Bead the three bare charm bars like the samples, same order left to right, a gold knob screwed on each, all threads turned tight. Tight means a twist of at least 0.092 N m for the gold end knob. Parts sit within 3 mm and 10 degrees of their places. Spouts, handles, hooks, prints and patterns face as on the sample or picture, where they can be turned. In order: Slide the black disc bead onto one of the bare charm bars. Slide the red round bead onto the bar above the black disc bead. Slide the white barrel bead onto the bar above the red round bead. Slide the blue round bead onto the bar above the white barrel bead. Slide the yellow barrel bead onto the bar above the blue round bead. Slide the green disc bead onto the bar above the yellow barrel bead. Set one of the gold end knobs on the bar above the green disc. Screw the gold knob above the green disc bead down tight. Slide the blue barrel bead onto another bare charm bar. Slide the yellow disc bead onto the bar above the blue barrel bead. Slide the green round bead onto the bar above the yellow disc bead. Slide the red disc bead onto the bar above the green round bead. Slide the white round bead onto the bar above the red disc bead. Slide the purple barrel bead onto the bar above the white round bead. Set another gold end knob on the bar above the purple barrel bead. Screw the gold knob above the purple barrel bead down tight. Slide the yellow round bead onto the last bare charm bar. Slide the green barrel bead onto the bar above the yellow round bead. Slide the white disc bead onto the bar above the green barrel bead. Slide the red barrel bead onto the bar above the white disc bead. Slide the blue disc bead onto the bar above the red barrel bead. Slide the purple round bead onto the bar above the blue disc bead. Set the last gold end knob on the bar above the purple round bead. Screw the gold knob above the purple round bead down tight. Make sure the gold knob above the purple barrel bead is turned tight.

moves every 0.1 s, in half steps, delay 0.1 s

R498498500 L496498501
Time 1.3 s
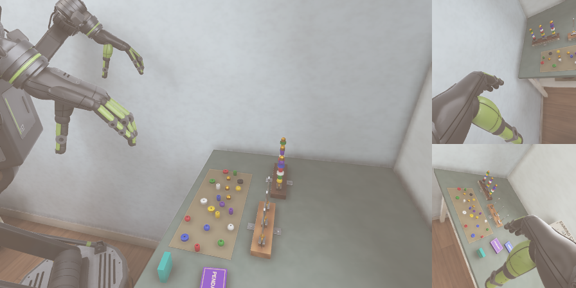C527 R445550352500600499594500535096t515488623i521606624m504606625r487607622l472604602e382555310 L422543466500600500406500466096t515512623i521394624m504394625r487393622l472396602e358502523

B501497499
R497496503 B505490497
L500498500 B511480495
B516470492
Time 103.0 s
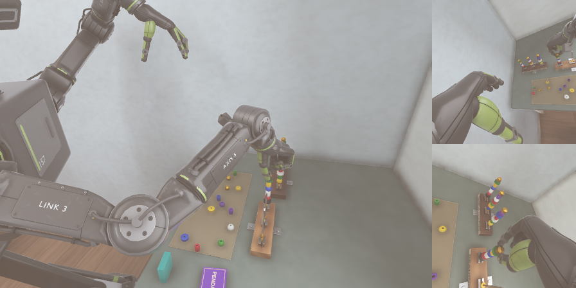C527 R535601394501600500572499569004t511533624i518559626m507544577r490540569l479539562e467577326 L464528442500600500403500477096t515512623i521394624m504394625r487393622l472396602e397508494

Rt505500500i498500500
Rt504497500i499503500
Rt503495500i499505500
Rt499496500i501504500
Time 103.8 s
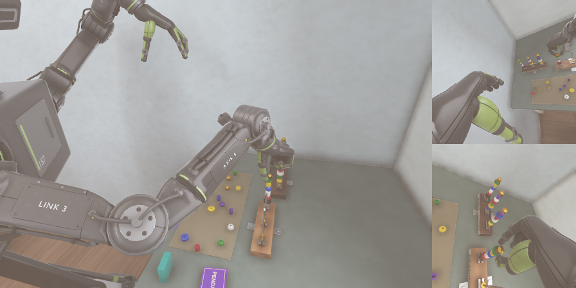C527 R535601394501600500572499569009t507530624i524562627m507544577r490540569l479539562e467577326 L464528442500600500403500477096t515512623i521394624m504394625r487393622l472396602e397508494

Rt499507499i501493499
Rt504507499i497493498
Rt505506499i496494498
Rt505503500i497497499
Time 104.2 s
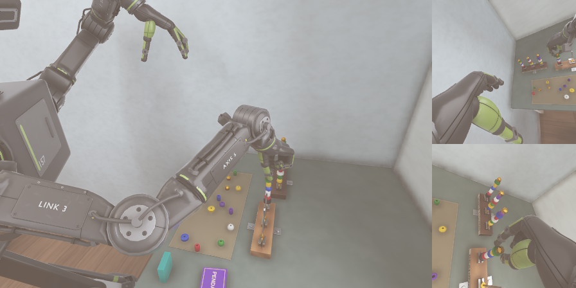C527 R535601394501600500572499569000t504538624i527554626m507544577r490540569l479539562e467577326 L464528442500600500403500477096t515512623i521394624m504394625r487393622l472396602e397508494

Rt505502500i497498500
Rt505501500i496499500
Rt507501500i496499499
Rt508501499i495499498
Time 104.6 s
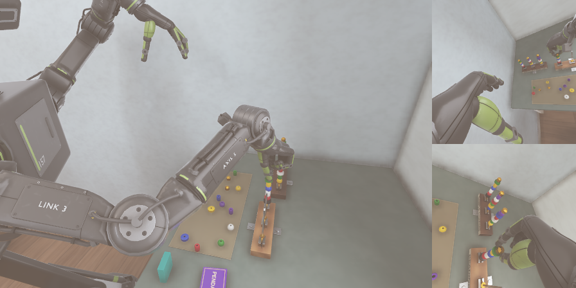C527 R535601394501600501572499569000t506536624i523556627m507544577r490540569l479539562e467577326 L464528442500600500403500477096t515512623i521394624m504394625r487393622l472396602e397508494

Rt509501499i495498498
Rt509502499i495497499
Rt508503499i496496499
Rt507504499i498496499
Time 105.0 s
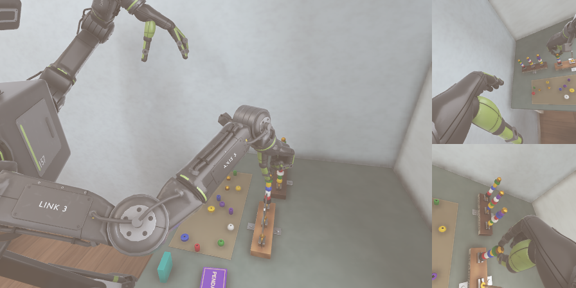C527 R535601394501600501572499569004t512533624i517559626m507544577r490540569l479539562e467577326 L464528442500600500403500477096t515512623i521394624m504394625r487393622l472396602e397508494

Rt504498500i499501500
Rt503495500i499504500
Rt501496500i500504500
Rt495498500i504503500
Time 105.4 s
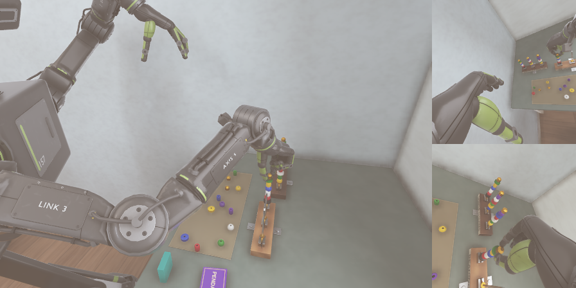C527 R535601394501600501572499569010t516529624i515562626m507544577r490540569l479539562e467577326 L464528442500600500403500477096t515512623i521394624m504394625r487393622l472396602e397508494

Rt490501500i510499500
Rt487505500i512495500
Rt490507500i509493500
Rt496507500i503494500
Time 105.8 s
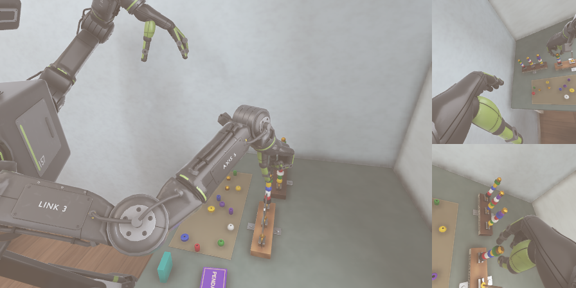C527 R535601394501600500572499569005t503532624i528559627m507544577r490540569l479539562e467577326 L464528442500600500403500477096t515512623i521394624m504394625r487393622l472396602e397508494

Rt502507500i498494499
Rt505506499i496494498
Rt506503500i497496499
hold
Rt505501500i497498499
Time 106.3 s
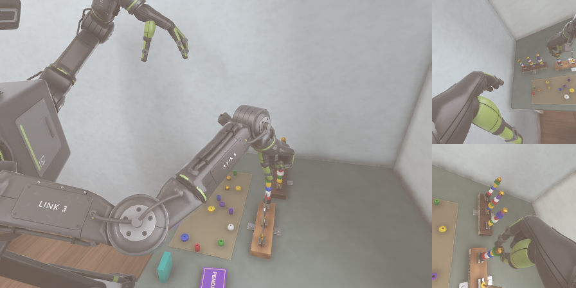C527 R535601394501600500572499569000t505537624i526555626m507544577r490540569l479539562e467577326 L464528442500600500403500477096t515512623i521394624m504394625r487393622l472396602e397508494

Rt506501499i496499499
Rt507501499i495499499
Rt508501499i495498499
Rt509502500i495498499
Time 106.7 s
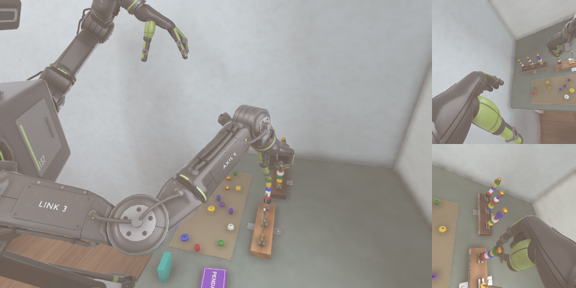C527 R535601394501600500572499569002t508534624i521558626m507544577r490540569l479539562e467577326 L464528442500600500403500477096t515512623i521394624m504394625r487393622l472396602e397508494

R497498499t508503499i495497498
Rt508504499i497496499
Rt505504499i499496499
Rt503500499i499499499
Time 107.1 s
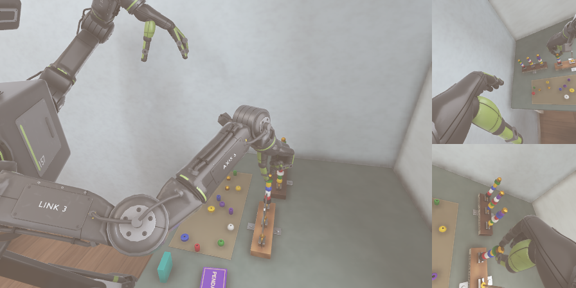C527 R535601394501600501572499569005t514532624i516560627m507544577r490540569l479539562e467577326 L464528442500600500403500477096t515512623i521394624m504394625r487393622l472396602e397508494

Rt502496500i499503500
Rt502495500i499504500
hold
Ri500502500
Rt499500500i501501500
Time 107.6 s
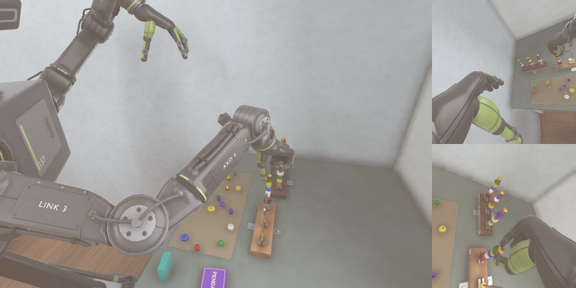C527 R535601394501600500572499569012t516527624i515564626m507544577r490540569l479539562e467577326 L464528442500600500403500477096t515512623i521394624m504394625r487393622l472396602e397508494

hold
Rt500501500i499500500
Rt499501500i499501499m500499498r500500498l500500499
Ri499503500l500500498
hold
Rt500497501i500506501m499500502
Rt500488502i500513501m499501516
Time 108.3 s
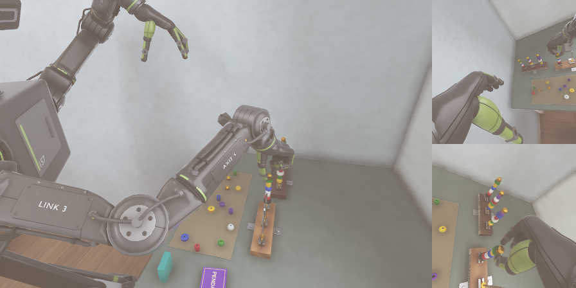C527 R535601394501600500572499569012t515528624i515566626m507544575r490540568l479539560e467577326 L464528442500600500403500477096t515512623i521394624m504394625r487393622l472396602e397508494

Rt500474502i504524502m498525541r500500499
Rt501469499i506527499m499547545
Rt501472497i506519498m500552529l500500499
Ri505511498m502534509
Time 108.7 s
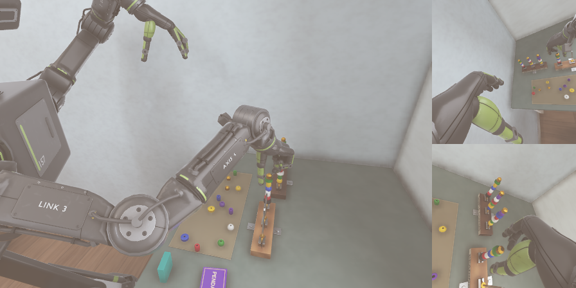C527 R535601394501600500572499569069t515500626i519592628m504576622r490540567l479539560e467577326 L464528442500600500403500477096t515512623i521394624m504394625r487393622l472396602e397508494

Rt500492498
Ri502508498m501511500
Ri501507498
Rt500502500i501503499m500501499
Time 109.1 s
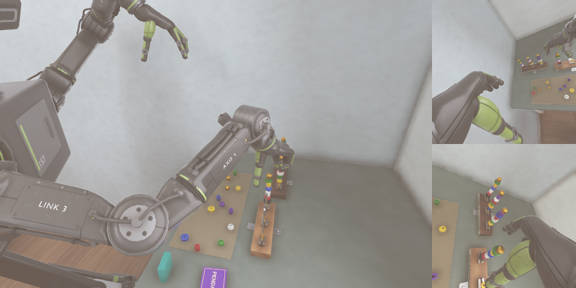C527 R535601394501600500572499569096t515488623i523602626m506603626r490540567l479539560e467577326 L464528442500600500403500477096t515512623i521394624m504394625r487393622l472396602e397508494

Rt500516501i500489500m500489499
hold
Rt500514500i500489499m500488500
Ri500497500m500494501
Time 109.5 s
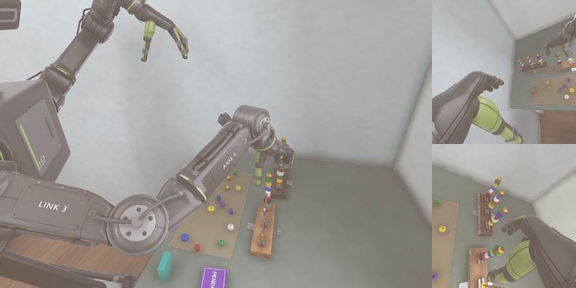C527 R535601394501600500572499569076t516503624i523592626m506595625r490540567l479539560e467577326 L464528442500600500403500477096t515512623i521394624m504394625r487393622l472396602e397508494

Rt499504500i500495500m500495500
Rt500504500i500499500m500499500
Rt500510500i500496500m500497500r500500498l500500499
Rt500506500i500494500m500494500r500500499l500499500
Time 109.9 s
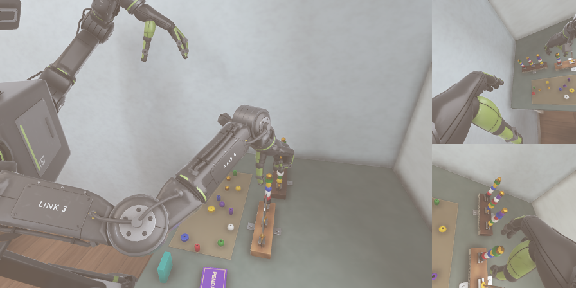C527 R535601394501600500572499569062t515511624i523588625m506588625r490540566l479539559e467577326 L464528442500600500403500477096t515512623i521394624m504394625r487393622l472396602e397508494

Rt500511500i500488500m500488500l500500501
Rt500510500i500488500m500488500l500500501
Rt500509500i500488500m500488500
Rt500508500i500488500m500488500
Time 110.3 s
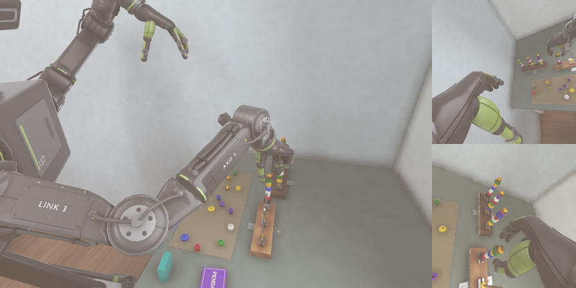C527 R535601394501600500572499569036t515523624i523573625m506574625r490540566l479539560e467577326 L464528442500600500403500477096t515512623i521394624m504394625r487393622l472396602e397508494

Rt500504499i500497499m500497499l500500499
Rt501514496i500493498m500493497r500500498l501500497
Rt500499500i500499500m500499500r500500501l501500500
Rt500505500i500495500m500495500r500501499l500500499
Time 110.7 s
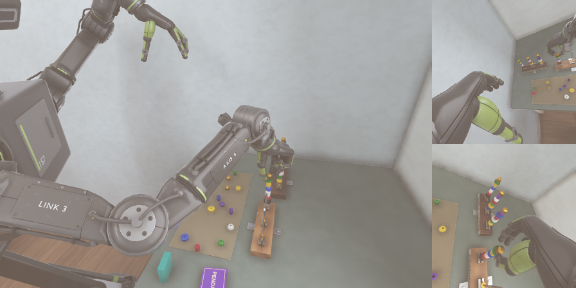C527 R535601394501600500572499569019t516531622i523565624m506566624r491540565l479539558e467577326 L464528442500600500403500477096t515512623i521394624m504394625r487393622l472396602e397508494

Rt501511497i499493499m500493499r500501498l500501498
Rt502520493i499489497m500489496r500500497l501500497
Rt501516494m500492497r499500497l501501497
Rt499493503i501506502m500506503r499500502l500500502
